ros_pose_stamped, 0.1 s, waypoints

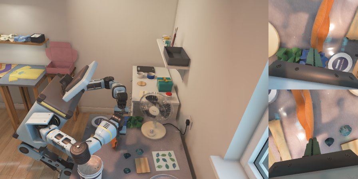R 539 -152 110, 0 17 -98, 100 0 0, 2. L 544 46 110, 0 -17 -99, -100 1 0, 2. Base. Camera 631 -1145 1129, 0 86 -52, 100 3 6
right_pose: {position: {x: 0.5395, y: -0.1518, z: 0.1104}, orientation: {x: -0.704, y: -0.704, z: -0.061, w: 0.063}}
right_gripper: {position: 0.0024}
left_pose: {position: {x: 0.5444, y: 0.0465, z: 0.1104}, orientation: {x: 0.701, y: -0.708, z: 0.059, w: 0.061}}
left_gripper: {position: 0.0021}
base: {forward: 0.0000, left: 0.0000, turn_left: 0.000}

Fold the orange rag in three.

right_pose: {position: {x: 0.5531, y: -0.1515, z: 0.1207}, orientation: {x: -0.703, y: -0.706, z: -0.078, w: 0.045}}
right_gripper: {position: 0.0033}
left_pose: {position: {x: 0.5555, y: 0.0469, z: 0.1208}, orientation: {x: 0.701, y: -0.707, z: 0.078, w: 0.045}}
left_gripper: {position: 0.0030}
base: {forward: 0.0001, left: 0.0002, turn_left: 0.000}
